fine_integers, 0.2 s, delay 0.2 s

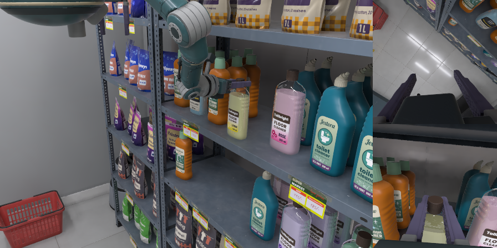R 236 -494 1397, 76 -64 -10, -64 -77 0, 26. L 294 -34 1546, 0 0 -100, 0 -100 0, 80. Camera -786 -523 1647, 91 20 -36, 21 -98 0
23604,-49351,139689,19209,-6946,17330,2614,29362,-3356,154639,31415,42,4,8000

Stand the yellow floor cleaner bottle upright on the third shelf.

23602,-49416,141183,19196,-6933,17340,67,29372,-3367,154648,31414,35,10,8000
